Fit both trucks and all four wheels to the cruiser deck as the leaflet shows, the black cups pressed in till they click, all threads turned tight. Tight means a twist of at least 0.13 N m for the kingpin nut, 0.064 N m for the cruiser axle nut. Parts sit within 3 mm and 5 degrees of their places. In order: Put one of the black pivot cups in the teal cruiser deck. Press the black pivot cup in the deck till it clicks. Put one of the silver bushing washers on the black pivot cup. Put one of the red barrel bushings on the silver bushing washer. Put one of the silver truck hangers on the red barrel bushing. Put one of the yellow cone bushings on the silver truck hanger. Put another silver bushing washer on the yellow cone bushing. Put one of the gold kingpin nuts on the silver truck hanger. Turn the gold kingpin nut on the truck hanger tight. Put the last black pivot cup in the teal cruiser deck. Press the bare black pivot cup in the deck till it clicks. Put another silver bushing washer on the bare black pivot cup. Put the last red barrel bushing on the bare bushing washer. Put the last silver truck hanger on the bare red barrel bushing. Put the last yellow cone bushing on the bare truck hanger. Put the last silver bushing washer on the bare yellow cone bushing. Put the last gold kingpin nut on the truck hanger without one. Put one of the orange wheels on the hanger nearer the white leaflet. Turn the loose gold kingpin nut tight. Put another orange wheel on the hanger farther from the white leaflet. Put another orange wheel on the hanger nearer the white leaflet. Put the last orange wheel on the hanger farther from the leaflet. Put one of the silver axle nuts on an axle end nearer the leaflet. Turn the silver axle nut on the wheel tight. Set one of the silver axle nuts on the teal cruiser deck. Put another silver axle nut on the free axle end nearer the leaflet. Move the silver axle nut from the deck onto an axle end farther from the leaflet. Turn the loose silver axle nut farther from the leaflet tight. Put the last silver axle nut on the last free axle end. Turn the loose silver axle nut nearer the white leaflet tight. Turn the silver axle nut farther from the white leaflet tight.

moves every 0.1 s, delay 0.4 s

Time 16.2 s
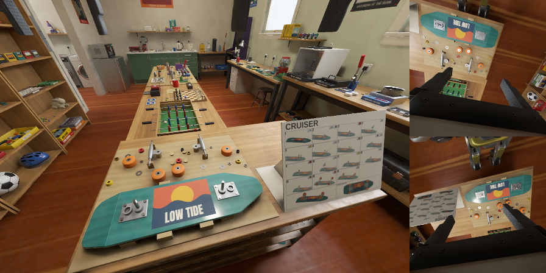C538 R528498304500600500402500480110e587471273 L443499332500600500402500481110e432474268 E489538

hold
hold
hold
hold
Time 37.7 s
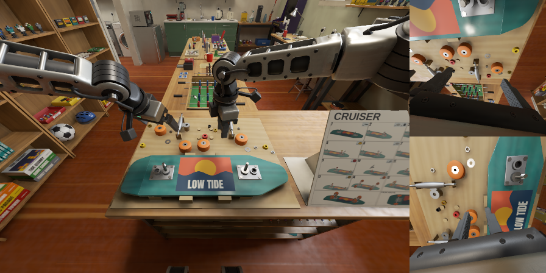C545 R514586348494600502517503401033e575516307 L465577344514588544405500531110e398504286 E500545

R489531517
R494518508
R498507503501500500500
hold
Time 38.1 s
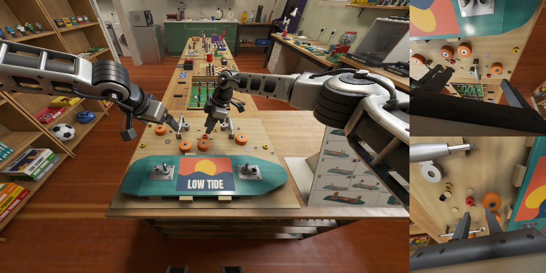C545 R503602364464593495511499401033e564536309 L465577344514588544405500531110e398504286 E500545

hold
R499508500
R498515500
R498516500
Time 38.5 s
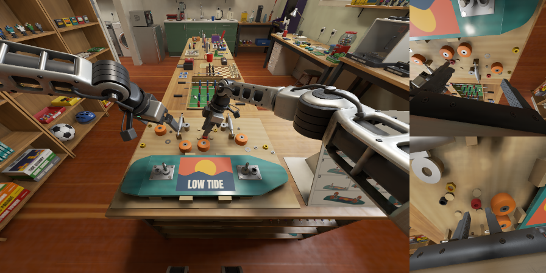C545 R501606366463593496511500401033e560540310 L465577344514588544405500531110e398504286 E500545

R498513500
R499510500
R500506500
hold
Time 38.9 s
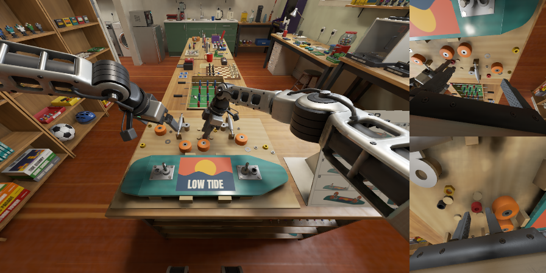C545 R501610366463593496510500401033e559542309 L465577344514588544405500531110e398504286 E500545

R500501500
R500501500500500500466
hold
hold
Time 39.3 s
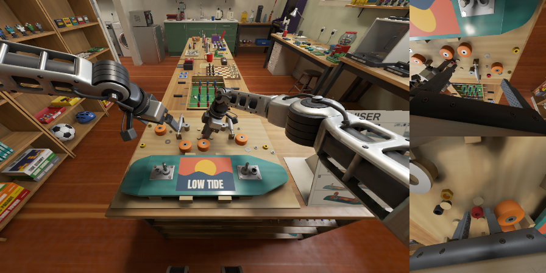C545 R500614367463593496510500401033e557544309 L465577344514588544405500531110e398504286 E500545

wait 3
R500495500
R500488499
R503477496
R507468490500499500500
